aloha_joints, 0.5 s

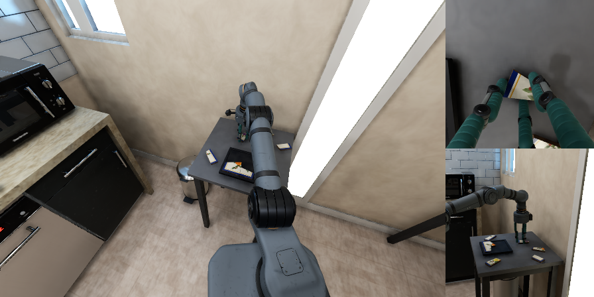R joints -8 11 68 38 -23 83 39, 747 7 840, 6 1 -100, 91 42 6, 41. Torso joints 716. Base. Camera 19 164 1549, 67 -4 -74, -6 -100 0
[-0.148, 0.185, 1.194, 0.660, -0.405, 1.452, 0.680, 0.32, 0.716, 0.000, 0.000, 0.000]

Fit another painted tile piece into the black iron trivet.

[-0.134, 0.167, 1.170, 0.643, -0.424, 1.503, 0.665, 0.27, 0.716, 0.000, 0.000, 0.000]
